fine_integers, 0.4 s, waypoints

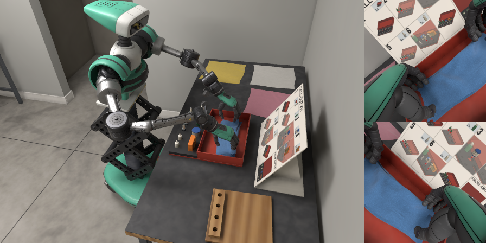R 614 -288 60, 2 9 -100, 97 22 4, 46, tips 15 16 124, 21 77 125, 4 77 125, -13 78 122, -28 80 109. L 602 -101 61, 3 -9 -100, -99 13 -4, 45, tips 15 -17 124, 21 -77 125, 4 -77 125, -12 -78 122, -27 -80 109. Base. Camera 722 -1254 975, -23 74 -63, 96 26 -5
61358,-28835,6013,-19304,-24180,-1286,4587,1499,1637,12428,2076,7706,12516,420,7742,12485,-1250,7824,12156,-2779,7966,10923,60183,-10135,6062,20391,-23378,1382,4537,1454,-1697,12409,2100,-7737,12545,397,-7731,12511,-1229,-7774,12202,-2745,-7986,10912,0,0,0

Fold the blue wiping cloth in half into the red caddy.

61328,-28748,3077,-19312,-24178,-1298,4594,1510,1632,12425,2073,7700,12486,419,7749,12480,-1253,7865,12152,-2775,7959,10923,60475,-10219,3010,20395,-23374,1390,4558,1460,-1667,12411,2096,-7699,12516,397,-7735,12515,-1232,-7755,12199,-2738,-7971,10912,-3,-3,0
